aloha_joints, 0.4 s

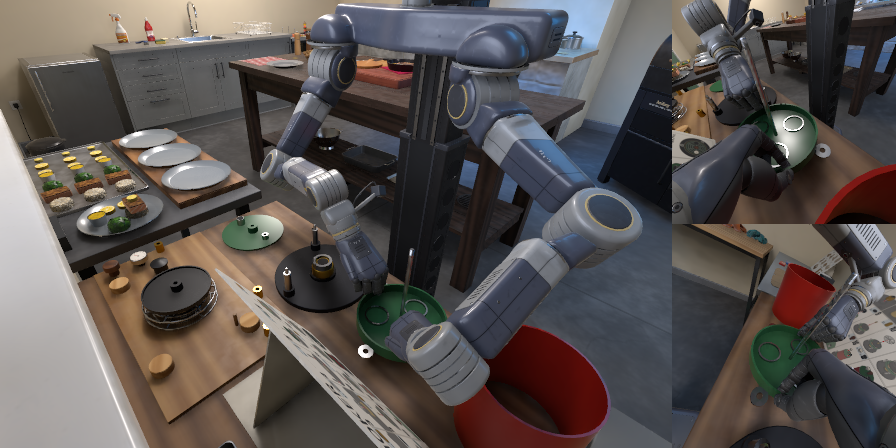R joints -2 39 -67 88 48 -66 0, 314 185 50, -21 5 -98, 26 97 0, 0, tips 15 41 124, 17 52 126, 6 44 63, -10 42 57, -22 41 52. L joints 62 67 -93 62 103 -106 -93, 359 352 50, -41 12 -91, 26 96 0, 0, tips 16 -41 122, 17 -53 123, 6 -45 63, -10 -42 56, -22 -42 51. Torso joints 590. Base. Camera 741 526 582, -56 -61 -56, -74 67 0
[1.087, 1.175, -1.629, 1.084, 1.800, -1.857, -1.624, 0.00, 0.016, -0.041, 0.122, 0.017, -0.053, 0.123, 0.006, -0.045, 0.063, -0.010, -0.042, 0.056, -0.022, -0.042, 0.051, -0.041, 0.673, -1.164, 1.530, 0.843, -1.144, 0.000, 0.00, 0.015, 0.041, 0.124, 0.017, 0.052, 0.126, 0.006, 0.044, 0.063, -0.010, 0.042, 0.057, -0.022, 0.041, 0.052, 0.590, 0.000, 0.000, 0.000]

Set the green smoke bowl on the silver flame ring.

[1.097, 1.369, -1.678, 1.258, 2.042, -1.833, -1.460, 0.00, 0.019, -0.062, 0.113, 0.021, -0.033, 0.113, 0.006, -0.045, 0.063, -0.011, -0.042, 0.056, -0.021, -0.042, 0.051, 0.010, 0.773, -1.100, 1.703, 0.928, -1.337, 0.085, 0.00, 0.019, 0.069, 0.111, 0.023, 0.023, 0.111, 0.006, 0.045, 0.062, -0.011, 0.042, 0.056, -0.022, 0.042, 0.050, 0.589, 0.000, 0.000, 0.000]
